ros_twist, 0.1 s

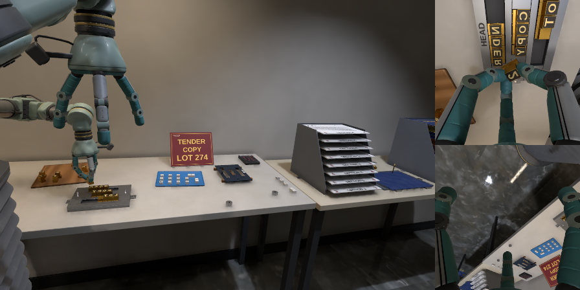R 420 -165 411, 0 0 -100, 0 100 0, 142, tips 0 -82 147, 71 41 147, -71 41 147. L 364 362 92, 2 -7 -100, 34 -94 8, 10, tips 0 23 149, 6 -6 146, -6 -6 146. Base. Camera 415 -653 519, 42 86 -29, 90 -43 6

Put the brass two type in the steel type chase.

right_twist: {linear: {x: 0.000, y: 0.000, z: 0.000}, angular: {x: 0.00, y: 0.00, z: 0.00}}
right_gripper: {position: 0.142}
right_thumb: {thumb_x: 0.000, thumb_y: 0.000, thumb_z: 0.000}
right_index: {index_x: 0.000, index_y: 0.000, index_z: 0.000}
right_middle: {middle_x: 0.000, middle_y: 0.000, middle_z: 0.000}
left_twist: {linear: {x: 0.040, y: -0.131, z: -0.030}, angular: {x: -0.07, y: 0.02, z: -0.98}}
left_gripper: {position: 0.000}
left_thumb: {thumb_x: 0.000, thumb_y: 0.000, thumb_z: 0.000}
left_index: {index_x: 0.000, index_y: 0.000, index_z: 0.000}
left_middle: {middle_x: 0.000, middle_y: 0.000, middle_z: 0.000}
cmd_vel: {linear: {x: 0.000, y: 0.000}, angular: {z: 0.00}}
